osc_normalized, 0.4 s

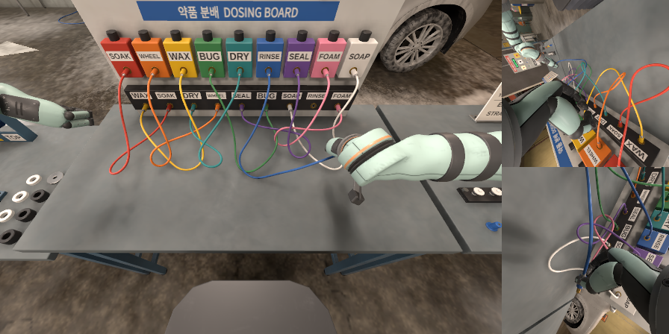R 464 -249 960, 35 -72 -60, 76 60 -27, 4, tips 17 38 102, 14 55 94, 2 53 107. L 471 349 1076, 80 1 -59, 18 95 27, 0, tips 14 -31 91, 15 -47 91, 5 -37 62. Base. Head 0 45. Camera 156 1 1326, 58 0 -81, 0 -100 0

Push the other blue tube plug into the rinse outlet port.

[0.081, 0.002, 0.046, -0.001, -0.013, 0.507, 1.00, 0.000, 0.000, 0.000, 0.000, 0.000, 0.000, 0.000, 0.000, 0.000, 0.000, 0.000, 0.000, 0.000, 0.000, 0.000, 1.00, 0.000, 0.000, 0.000, 0.000, 0.000, 0.000, 0.000, 0.000, 0.000, 0.000, 0.000, 0.000, 0.000, 0.000]
